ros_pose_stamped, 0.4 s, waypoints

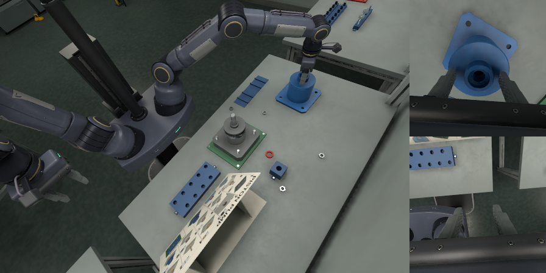R 302 -319 1203, 0 0 -100, 0 -100 0, 50. L 508 589 938, 0 0 -100, 34 -94 0, 72. Base. Camera 733 -143 1649, -46 28 -84, 74 65 -19
right_pose: {position: {x: 0.3018, y: -0.3186, z: 1.2028}, orientation: {x: -1.000, y: 0.000, z: 0.000, w: 0.000}}
right_gripper: {position: 0.0502}
left_pose: {position: {x: 0.5076, y: 0.5893, z: 0.9379}, orientation: {x: -0.985, y: -0.175, z: 0.000, w: 0.002}}
left_gripper: {position: 0.0722}
base: {forward: 0.0000, left: 0.0000, turn_left: 0.000}

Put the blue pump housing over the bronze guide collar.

right_pose: {position: {x: 0.3019, y: -0.3187, z: 1.2027}, orientation: {x: -1.000, y: 0.000, z: 0.000, w: 0.000}}
left_pose: {position: {x: 0.5080, y: 0.5884, z: 0.9332}, orientation: {x: -0.985, y: -0.175, z: -0.001, w: 0.002}}
base: {forward: 0.0000, left: -0.0001, turn_left: 0.000}
